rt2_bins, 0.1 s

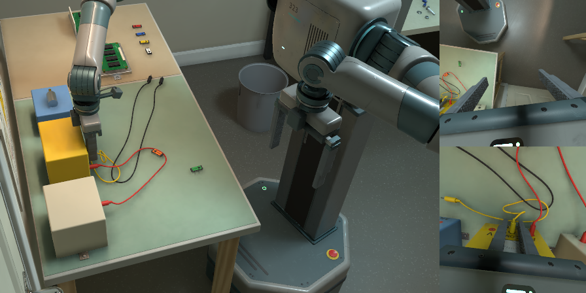R 655 -248 848, 0 0 -100, 30 95 0, 25. L 432 292 1157, 0 0 -100, 0 100 0, 128. Base. Camera 1122 790 1990, -49 -52 -70, -79 61 9

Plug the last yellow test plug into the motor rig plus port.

0 121 124 135 128 128 128 204 128 128 128 128 128 128 0 128 128 128
